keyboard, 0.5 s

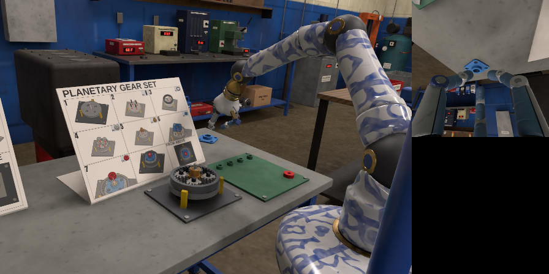R 68 353 1163, -23 84 48, -96 -28 4, 32, tips 0 -24 146, 20 12 146, -21 12 147. Base. Camera 444, 2 33 94, 100 -7 0

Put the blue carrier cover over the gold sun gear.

> a35 f29 w102 i5 q1 j2
